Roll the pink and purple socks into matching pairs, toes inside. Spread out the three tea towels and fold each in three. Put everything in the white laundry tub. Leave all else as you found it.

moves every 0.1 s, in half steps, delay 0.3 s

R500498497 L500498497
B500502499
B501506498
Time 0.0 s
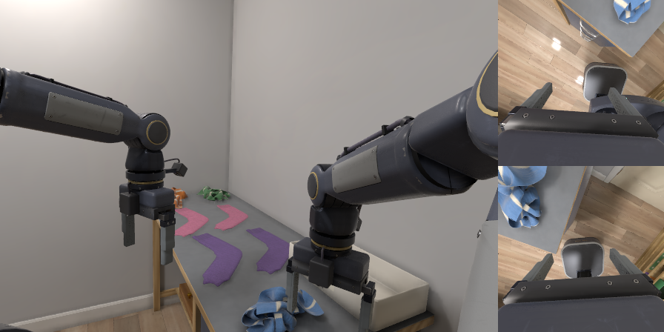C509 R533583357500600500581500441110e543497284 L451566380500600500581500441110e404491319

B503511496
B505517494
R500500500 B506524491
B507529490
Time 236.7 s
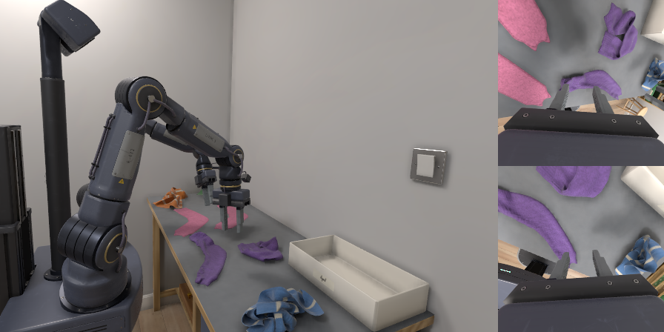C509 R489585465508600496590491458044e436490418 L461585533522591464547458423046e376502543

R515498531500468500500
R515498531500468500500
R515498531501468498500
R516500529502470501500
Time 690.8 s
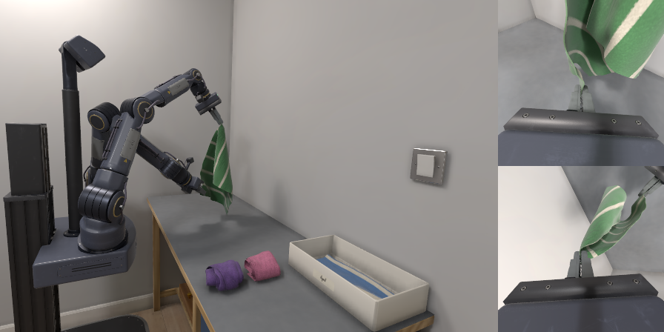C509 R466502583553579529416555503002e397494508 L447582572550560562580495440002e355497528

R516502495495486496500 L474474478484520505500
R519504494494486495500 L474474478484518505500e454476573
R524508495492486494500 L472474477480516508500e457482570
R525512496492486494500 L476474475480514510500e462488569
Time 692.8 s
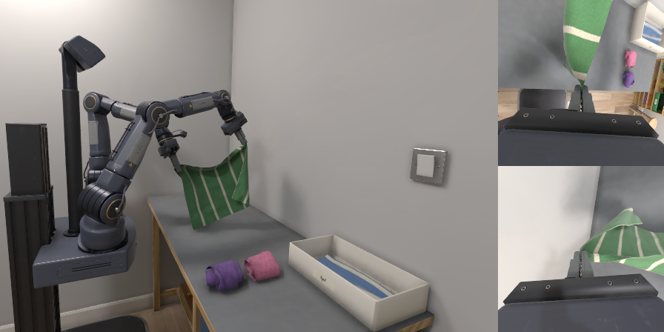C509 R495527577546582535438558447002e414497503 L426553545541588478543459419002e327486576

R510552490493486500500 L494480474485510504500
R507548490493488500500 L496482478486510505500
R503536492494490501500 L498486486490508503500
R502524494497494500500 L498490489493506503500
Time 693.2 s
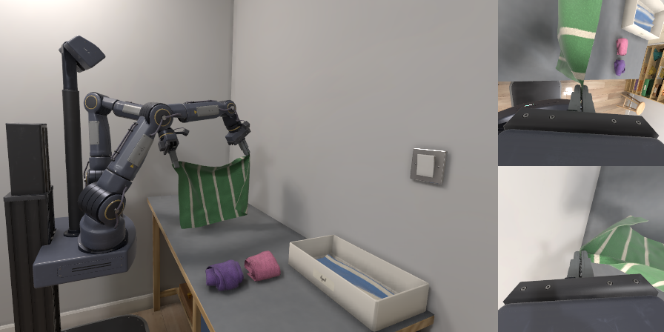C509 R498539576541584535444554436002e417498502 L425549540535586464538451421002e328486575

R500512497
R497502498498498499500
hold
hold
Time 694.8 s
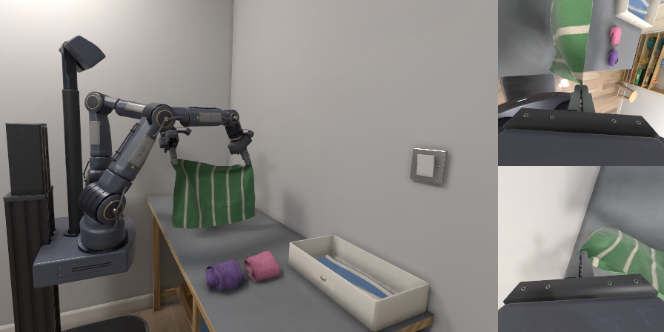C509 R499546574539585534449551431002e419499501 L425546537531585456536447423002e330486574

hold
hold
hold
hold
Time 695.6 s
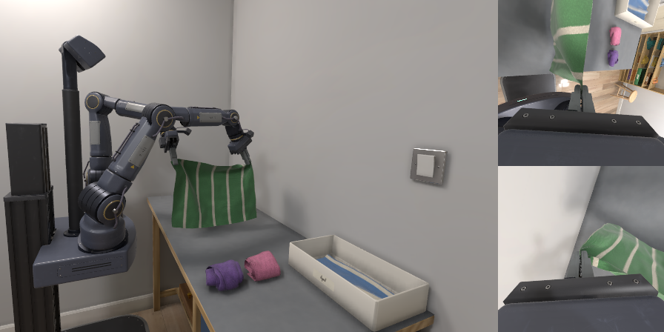C509 R499546574539585534449551431002e419499501 L425546537531585456536447423002e330486574

hold
hold
hold
hold
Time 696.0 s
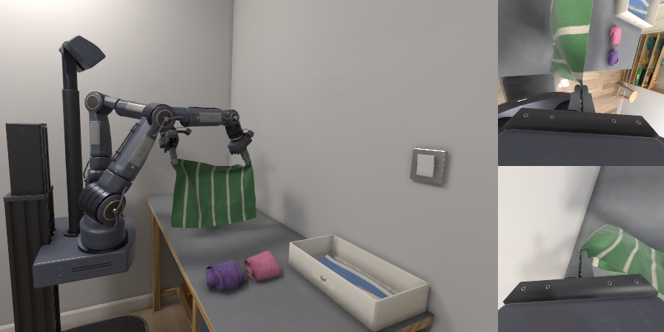C509 R499546574539585534449551431002e419499501 L425546537531585456536447423002e330486574

hold
R500498500500504503500
R500498500502506504500 L497500498499500502500
R500500500504510505500 L496500499496502505500
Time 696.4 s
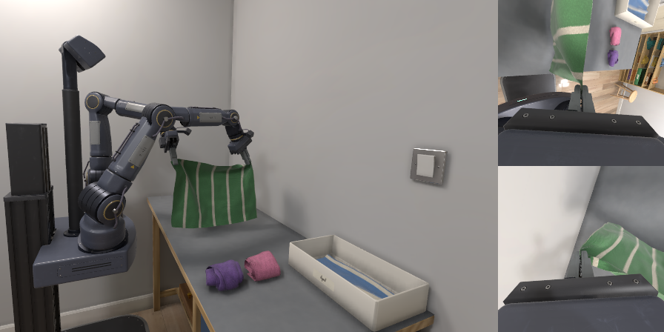C509 R499546574539585534449551431002e419499501 L425546537531585456536447423002e330486574

R500502500504516508500 L496500499495502506500
R500502500506518509500 L497500498495502506500
R500500500507518510500 L497502498495502506500
R498498499507520510500 L497500498495502506500
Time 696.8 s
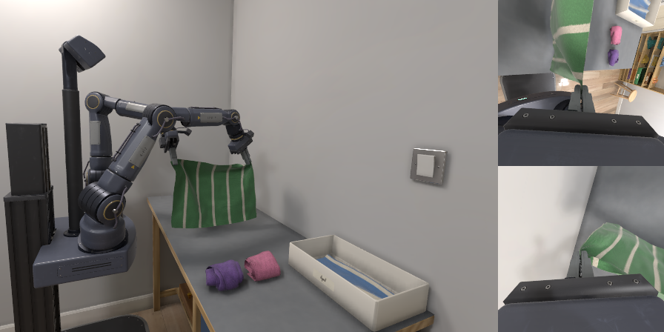C509 R500547574538586533441550437002e419500503 L424546537528585454537447424002e331486573

R500500500506520509500 L496500499497502508500
R499500502506518509500 L496502499497504508500e514500481
R499502502507520510500 L496502499495504506500
R500500500507520510500 L496500499495502506500
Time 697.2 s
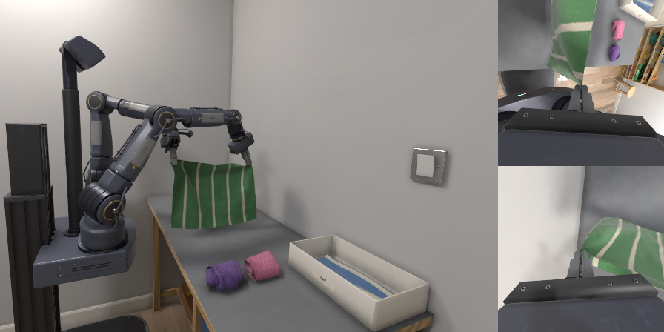C509 R500547575536587532430549447002e420501504 L424547537523585452538447425002e333485571

R500498500506518509500 L496500499497502508500
R498500499504514508500
R498500499504508505500 L498500499498500503500
R498498499503504502500
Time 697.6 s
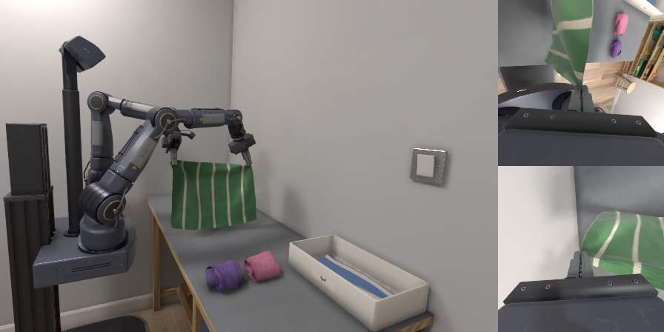C509 R500547575534589532419545462002e421502506 L423547537516584449540447425002e336485568

hold
hold
hold
hold
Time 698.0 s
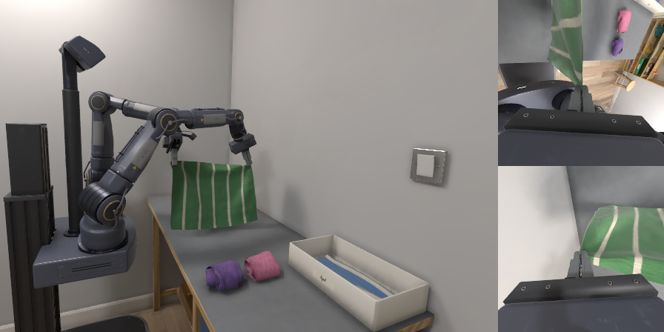C509 R500547575533589532416543466002e421502506 L423547537515584448541447426002e337485568

hold
hold
hold
hold
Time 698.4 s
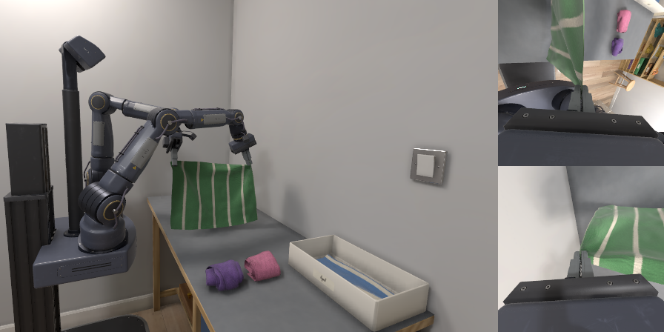C509 R500547575533589532416543466002e421502506 L423547537515584448541447426002e337485568

hold
hold
hold
hold
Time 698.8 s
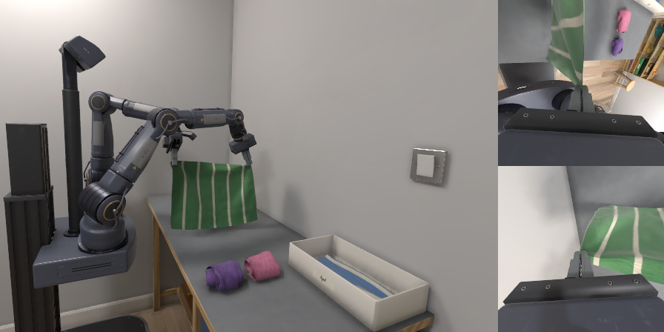C509 R500547575533589532417543466002e421502506 L423547537515584448541447426002e337485568

hold
R498504503 L496504502
R496512509499500502500 L494512508502502501500
R494520515 L492520514503502502500
R493526520500498503500 L492526519505502504500
R489530522 L489530522506500505500
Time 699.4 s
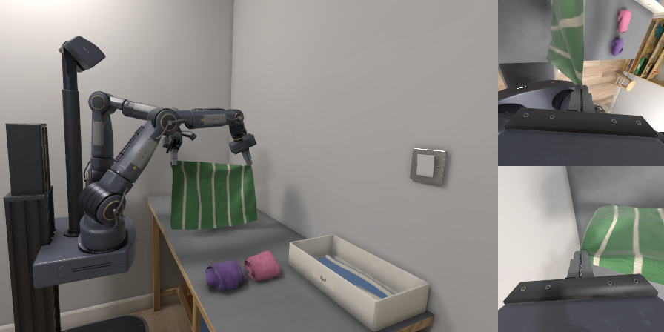C509 R500548576533589532416543466002e421503507 L423548537515584448541447426002e337485568

R490534525502496501500 L487534525506500505500
R486534527502496501500 L486534527505502504500
R486534527500498503500 L486532527505502504500
R483532527500498503500 L484532525505500504500
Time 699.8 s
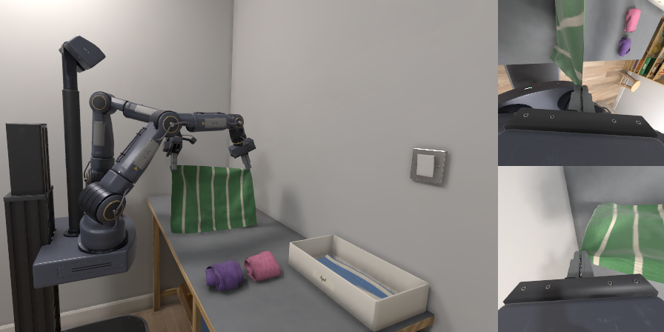C509 R499555580531589532416542465002e422505510 L421555542511587452542451423002e338486567

R483530527502496501500 L483534527505500504500
R483530527502496501500 L484532528505502504500
R486532527 L486532527506502505500
R486532527500498503500 L486532527506500505500
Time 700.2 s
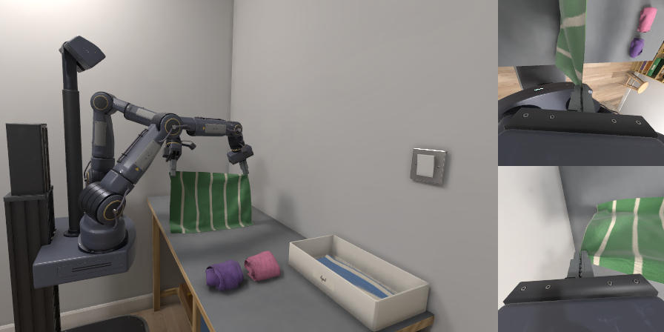C509 R496562586529590533417541463002e422507513 L418562548509589454542455421002e339486567

R483532527502498504500 L482532529505500504500
R483530527503498502500 L482530529505502504500
R482530529502496501500 L483530527506502505500
R483532530500496503500 L484532528506500505500
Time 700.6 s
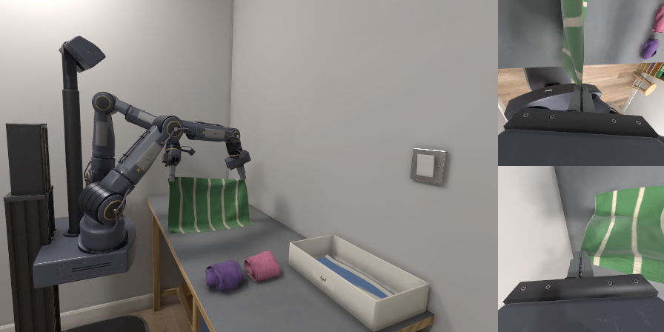C509 R493570593526590535417539461002e423510517 L416570554505591458543460419002e341486567

R484530528 L484532528505500504500e514500505
R484532528502498501500 L483532530506500505500e515502506
R483530527502496501500 L482532529506502505500e518502498
R484532525502496504500 L483532527506502505500e525504486
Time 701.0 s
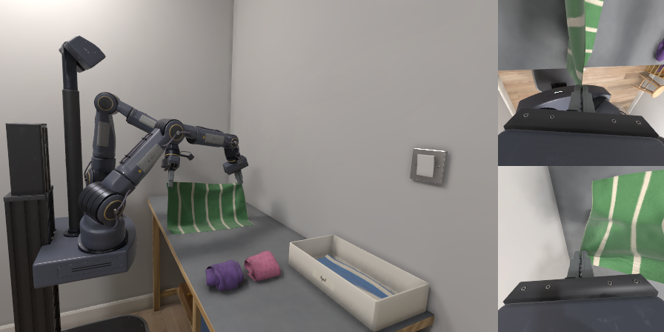C509 R489577599524590536417538459002e423513521 L412577561502592461544464418002e344486567

R486532527 L484532528505500504500e529504477
R486534527502498501500 L486534527505500504500
R483532527502496501500 L484532525506500505500
R484532525 L484534525506502505500
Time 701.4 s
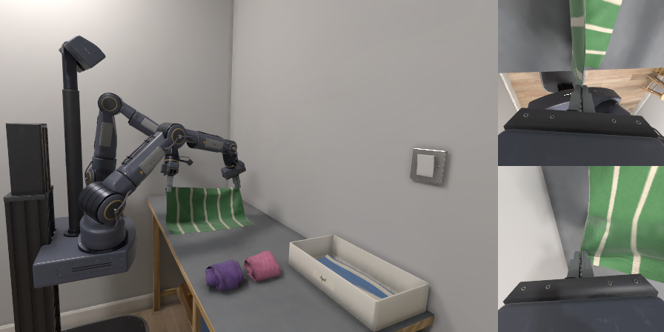C509 R486584606522590537417537458002e424517525 L409584567499594465544469416002e348486565

R485534524500498503500 L484534525506502505500
R484536525502496504500 L487534525506500505500e535510489
R485534524 L487534525506500505500e541512480
R485534524502498501500 L485534524505500504500e541514488
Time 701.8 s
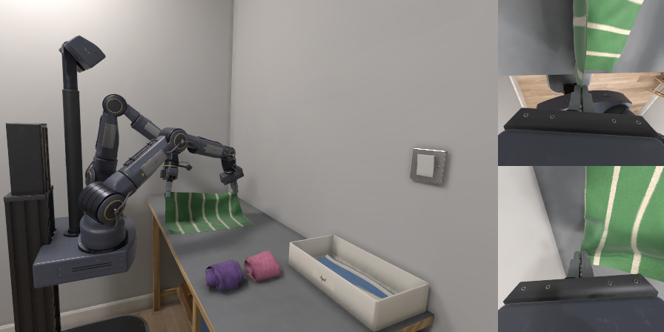C509 R483592612520590539418537457002e424522530 L406592573496595468544474414002e354488564

R486534527502496501500 L484534525505502504500e538514495
R486534527503496502500 L484534528506502505500e541516490
R484532525 L486532527506500505500e545518486
R484530525502498501500 L484530525506500505500e543518492
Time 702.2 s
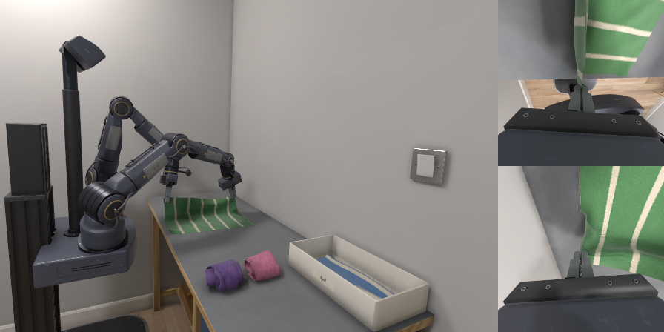C509 R480600618518590540418536455002e425528534 L403600579492596472545478414002e362490562

R483528527500496503500 L482530529506500505500e536518501
R484526528 L483528530505500504500e537520500
R483526530502498501500 L483528530505502504500e542522496
R481522533502498501500 L482526532505502504500e540522502
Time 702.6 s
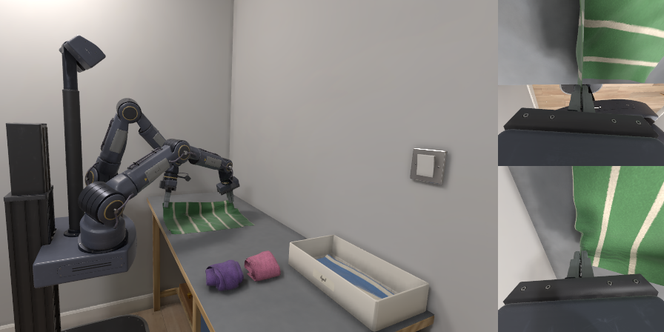C509 R477608625515590542419535453002e425534538 L399608586488596476545484412002e370494560

R481520533502498501500 L482524532503500502500e536522504
R482520532502498501500 L482522532503500502500e540526499
R483516527502498501500 L483518530503500502500e550536482
R488510521 L488512523503500502500e550538472
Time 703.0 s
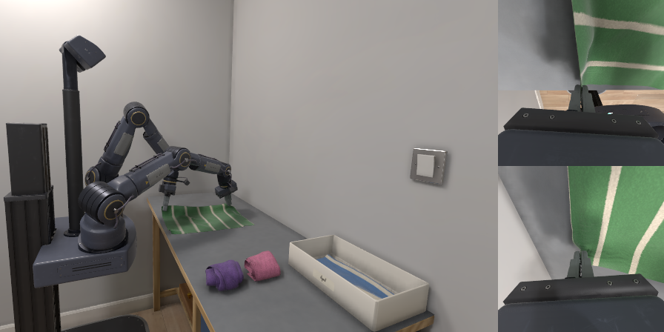C509 R473613632513590542419535452002e424543543 L396614593486597479545487412002e379498560

R491506513 L492508514e539534474
R494502505 L496502505e521520485
L497500500e509508494
hold
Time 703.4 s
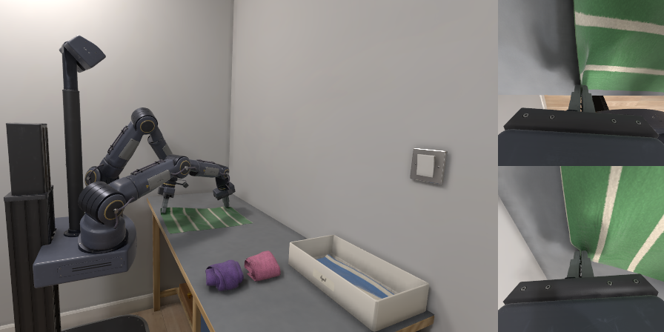C509 R471616637513589543419535452002e423550546 L393617599484597480545489411002e388505556

hold
R500498497
hold
R500498497
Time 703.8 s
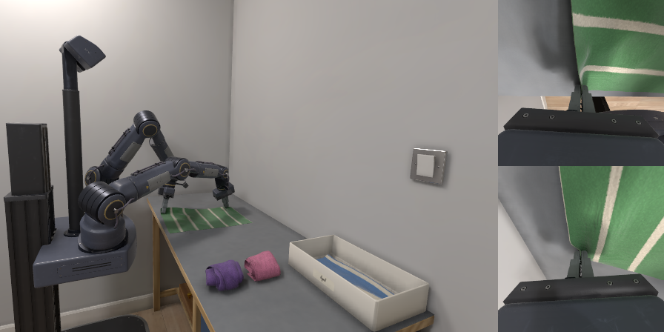C509 R470617638513589543420535452002e423551546 L393617599485597480545489411002e389506555

R502498497
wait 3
R504494501501500498540 L495500506506500502540
R509492504502500497540 L491500513509500504540
R513492507504500495540 L489500515511500505540
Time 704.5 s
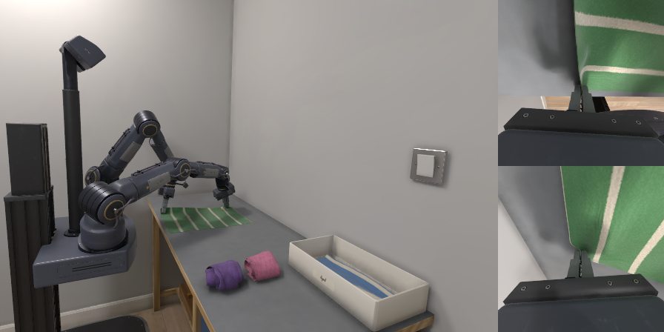C509 R471617637513589543420535452002e423551546 L393617599485597480545489411002e389506555

R513492507502500494540 L491500516511500505535
R514492505502500494527 L492498514509500504500
R511490505504500495500 L492498514509500504500
R506494502 L494498508
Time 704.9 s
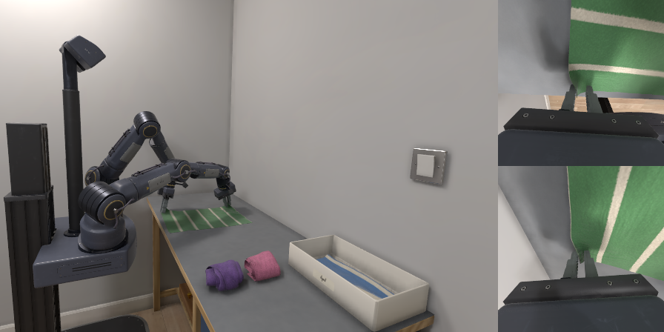C509 R473615639515588545421538452026e424554546 L392617602482597486545496411033e390507553

hold
hold
R498496499
hold
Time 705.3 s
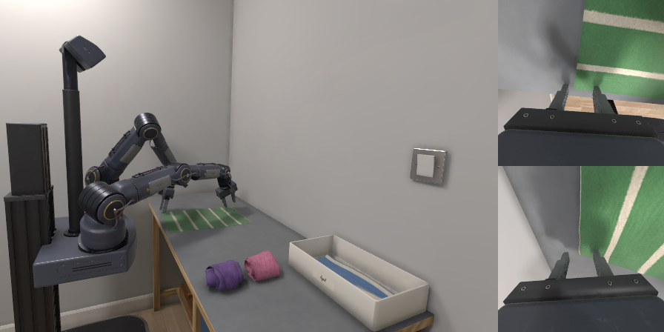C509 R475614640517587546422540453046e424557547 L390617604480597491545501411047e391508552

hold
hold
hold
hold
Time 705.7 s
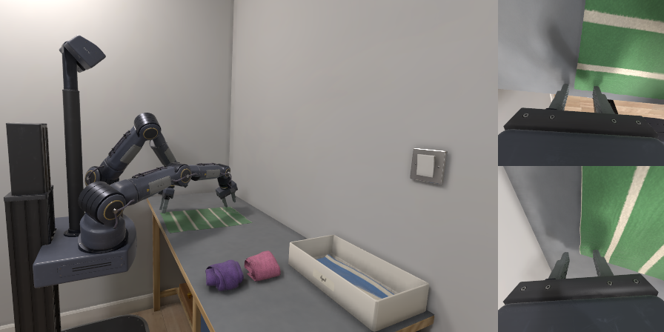C509 R476614640518587546422540453046e424557547 L390617604480597491545501411047e391508552

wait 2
R494490491498496496509 L500492497502502501508
R491478481496490495500 L500486497
R486462468494484491500 L502478497503502500500
R485458459491478489500 L504472495
R483458455491474489500 L505472494503502500500
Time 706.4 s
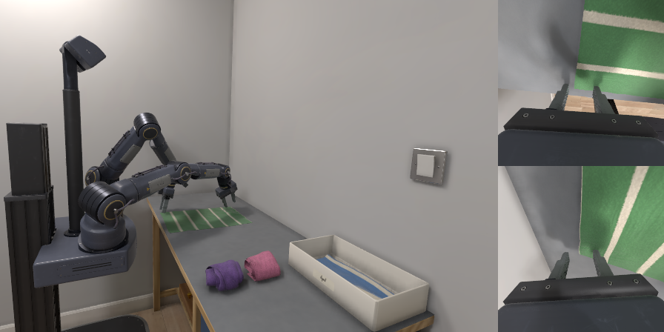C509 R475612639518587545424541449046e423551546 L391616604479597492545502411047e390508550

R484466454490472490500 L504478495504504498500
R482472453487470491500 L502482497
R483478455486470492500 L502484497501504498500
R487478456487468493500 L504486498501506498500
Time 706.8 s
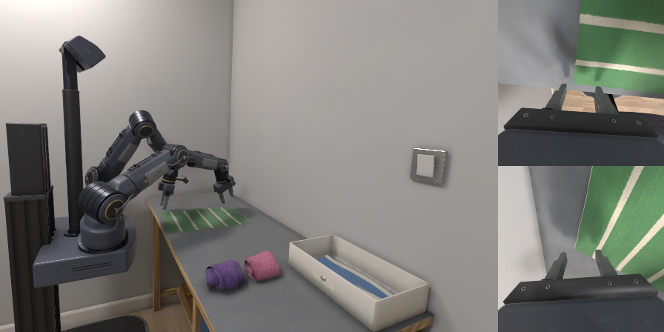C509 R471603629517589542441543432055e422533539 L392610604480598495543504410055e386506547

R487480456487468493500 L502488497501506498500
R489482457487470493500 L502490497501506498500
R488484459487470493500 L501490498500506497500
R489484457487470493500 L502490497500506497500
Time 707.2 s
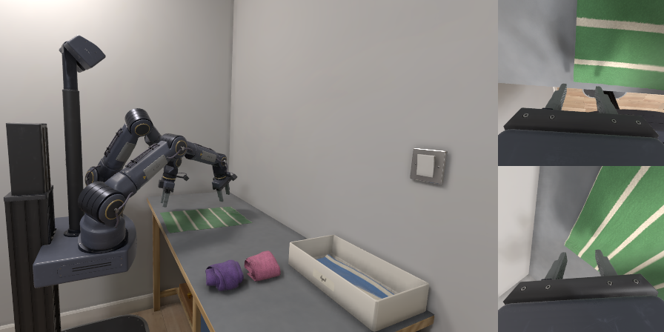C509 R469600620513592537459539417055e422525534 L393608603481598496540504408055e384504545

R488486459487470493500 L502490497
R490488459487470493500 L501492498501504498500
R491492461487470493500 L501492498501506498500
R489494460487470493500 L501492498501506498500
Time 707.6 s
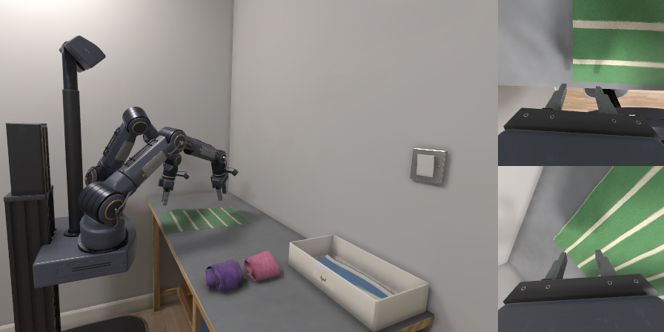C509 R466596612510594531482533407055e422519528 L393606603482598497536503407055e382503545

R489494460487470493500 L501492498501506498500
R488496462487470493500 L502490497
R488496462489468495500 L502490497501504498500
R487498463492468497500 L502492497500506497500
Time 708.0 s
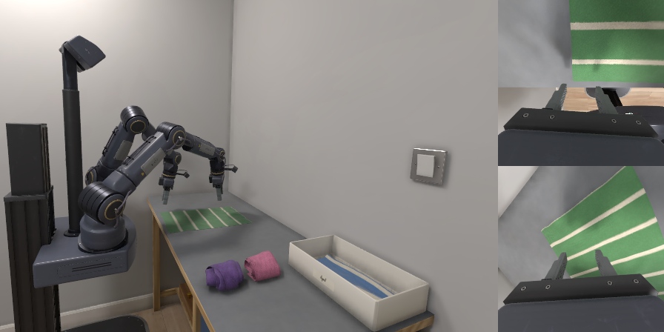C509 R464595603508597524505524403055e422514524 L394604603483599498532504405055e380502544

R487498463494468498500 L502492497
R487498463494466498500 L502490497500504500500
R487498463492466497500 L502490497501504498500
R488500462492468497500 L502490497500504497500
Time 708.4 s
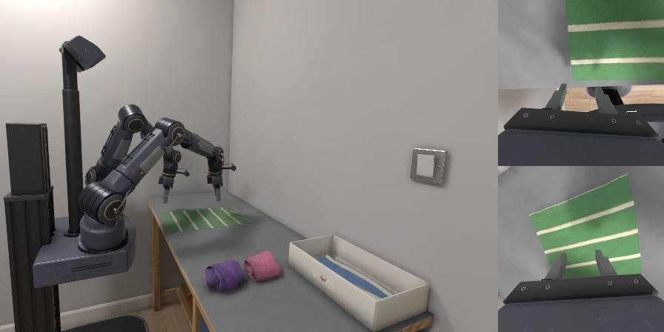C509 R462595595506598520529517406055e423511519 L394603602484599498529503404055e378501544

R487500463494468498500 L500492497500504497500
R487498463494468498500 L501492498501506498500
R487498463492466497500 L502492497
R487498466492466497500 L502492497501504498500
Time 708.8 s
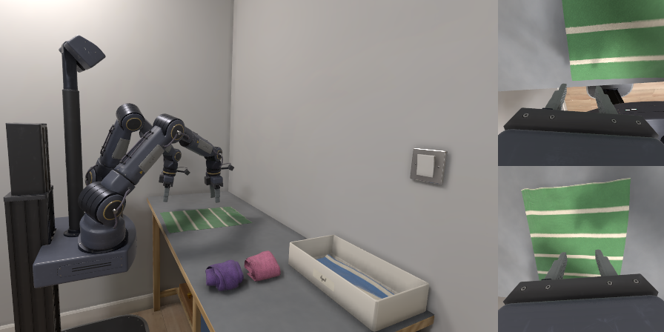C509 R459595587503599516553512416055e424508513 L395601602486599499526503403055e376500543

R487498466494468498500 L501492498500504497500
R487498466494468498500 L501492498498504499500
R487500466492468497500 L502492497500506500500
R488500469492468497500 L502494497501506498500
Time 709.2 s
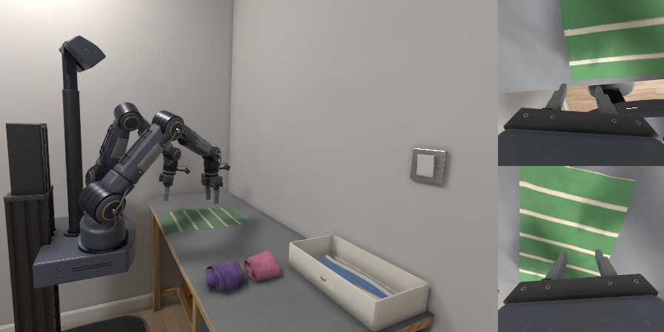C509 R457595580502599512572507431055e425505508 L396599602487599500523503403055e374499542

R488498469493466500500 L500494497
R489498470494466498500 L500494497500504497500e498502496
R488500472494468498500 L501494498e498502496
R487500473496468499500 L501494498501504498500
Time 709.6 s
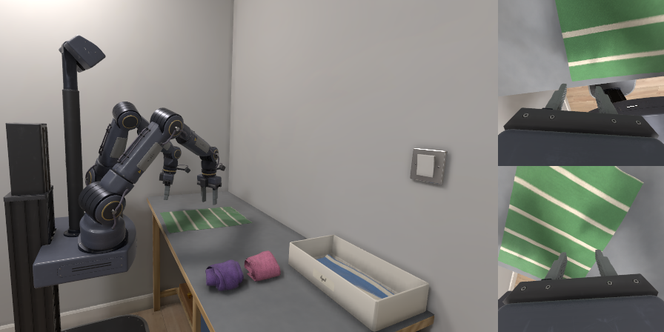C509 R454595573501600507587502451055e425504504 L396598601488599500519503402055e373498542

R489500475497466500500 L501494498501506498500
R489502475498466499500 L501494498
R490504476498466499500 L501494498500504500500
R490506476497466500500 L501494498501504498500
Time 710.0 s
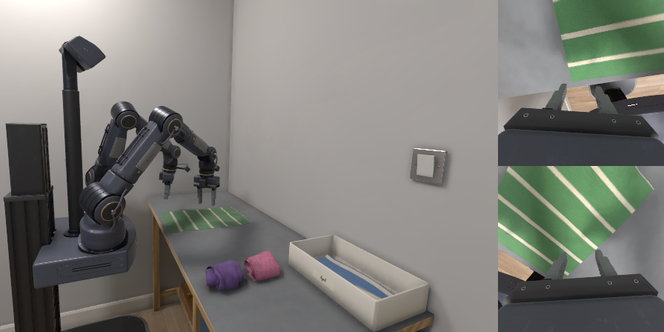C509 R452595567500600504598501478055e425503499 L397597601489599501515503401055e372498541

R488508476497466500500 L501496498500504497500
R489508477498468499500 L501496498498504499500
R488510479498468499500 L501496498500504500500
R490510480497466500500 L501496498501504498500
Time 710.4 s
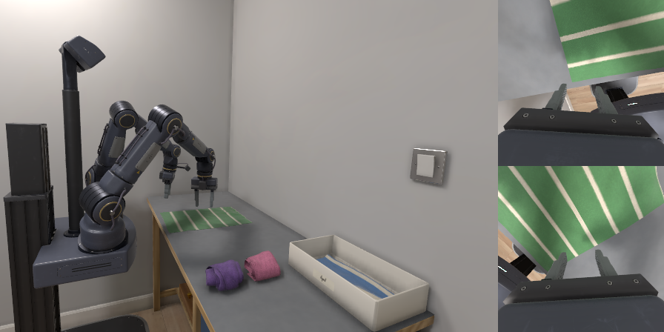C509 R450597562500600502600500501055e426502495 L398596601490599501513503401055e370497541

R490510480497468500500 L500496500501504498500
R490510480497470500500 L498496499501504498500
R492510484498472499500 L500496497501504498500
R494508488500480500500
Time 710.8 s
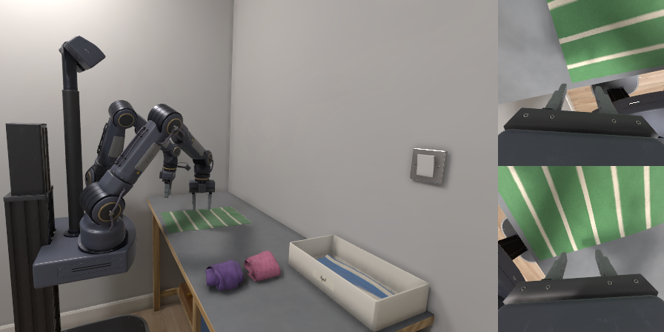C509 R448599558500600501597500526055e427502493 L398595601490600502510503401055e369497542

R496504492500486500500 L500498500500502500500
R496500495500492500500
hold
hold
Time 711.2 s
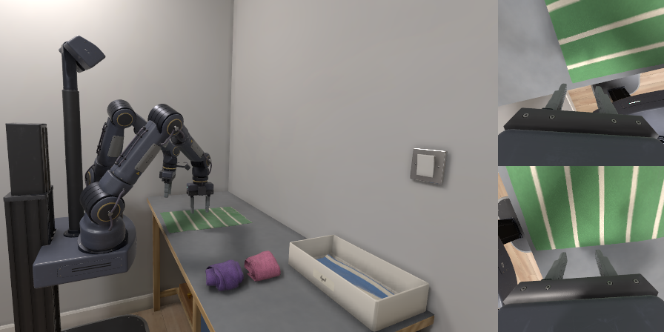C509 R447601555500600500591500542055e428502491 L398595601491600502507503400055e369497541

hold
hold
hold
R499500502
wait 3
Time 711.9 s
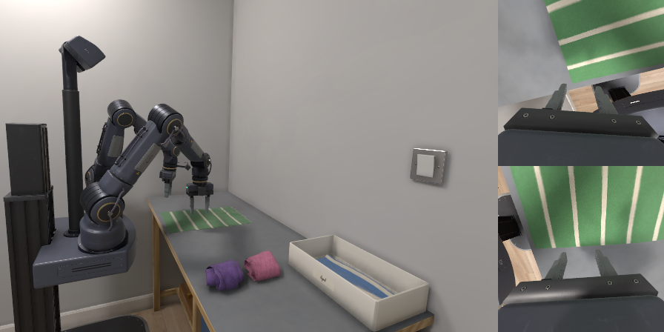C509 R447601555500600500590500543055e428502491 L398595601491600502507503400055e369497541

hold
L500494500500502497500
L502484501501504496500
L505474504503508492500
L508464506504510491500
L508454506504512488500e452478505
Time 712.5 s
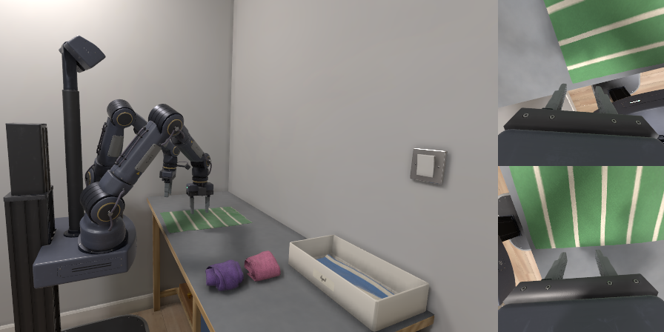C509 R447601555500600500590500543055e428502491 L399593601493600503506503400055e367496542

L507448507505514486500e440476511
L507444510506518485500e432476515
L506440512506520482500e426478523
L502438514506520482500e421478531
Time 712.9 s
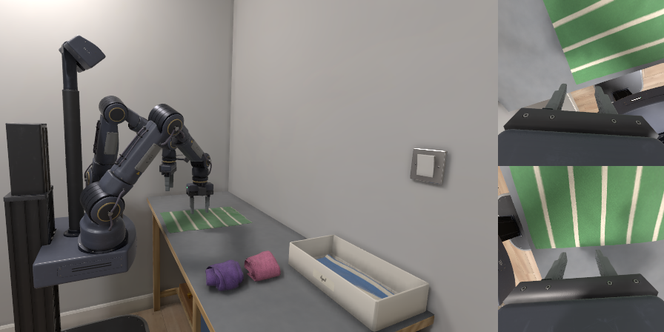C509 R447601555500600500590500543055e428502491 L401584602502600506497506400055e357492543

L498442516505520484500e421482541
L499446519502522484500e421486551
L498456523502524484500e424492564
R500498500 L496468526501524486500e430496573
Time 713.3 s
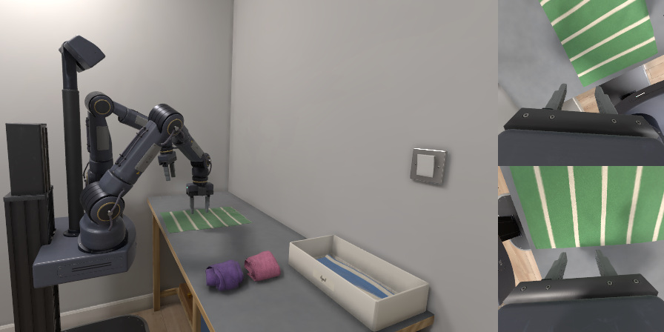C509 R447601555499600500590500543055e428502491 L402571605516598509483511402055e339487549

L497478528500524490500e440502583
L502492528499524492500e453506592
L506506529498526496500e468512595
L510520527498528499500e485516600
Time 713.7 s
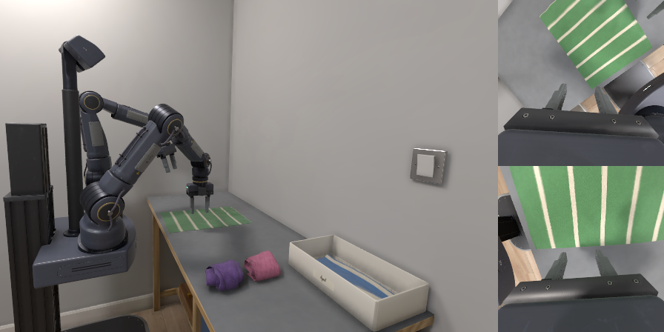C509 R447601555500600500590500543055e428502491 L401563611528596504467514407055e324486565

L516534522499528502500e500520596
L522544518499528504500
L523552512501528508500e531522584
L527556507502530511500e544522576
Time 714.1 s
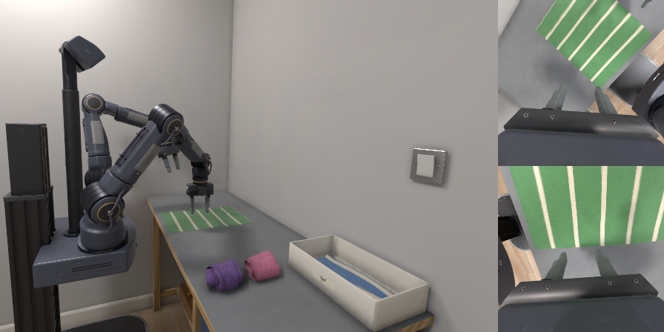C509 R447601555500600500590500543055e428502491 L404568617529596497448513415055e320489586

L527558500503530512500e552522565
L527560497505528514500e556522553
L525558493508528513500e561522542
L523556492508526513500e562520530
